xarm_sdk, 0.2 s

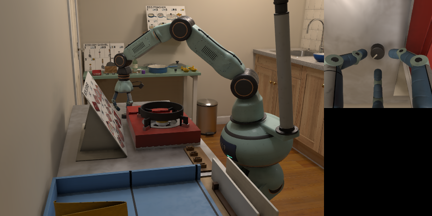R 446 -349 54, 0 0 -100, 62 78 0, 48, tips 0 -32 146, 28 16 147, -27 16 146. Base. Camera 763 1221 535, -30 -91 -29, -95 31 0
arm.set_servo_cartesian([446.3, -349.0, 53.8, 179.9, -0.1, 141.4])
arm.set_gripper_position(284)
arm.move_thumb(0.0, -32.1, 146.3)
arm.move_index(27.5, 15.9, 146.7)
arm.move_middle(-27.3, 15.6, 146.4)
base.move(0.0, 0.0, 0.0)

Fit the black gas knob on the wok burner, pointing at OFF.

arm.set_servo_cartesian([446.3, -350.9, 34.0, 179.9, -0.1, 137.6])
arm.set_gripper_position(288)
arm.move_thumb(0.0, -32.2, 146.3)
arm.move_index(28.0, 16.0, 146.1)
arm.move_middle(-27.4, 15.6, 146.3)
base.move(-0.2, -0.2, 0.0)
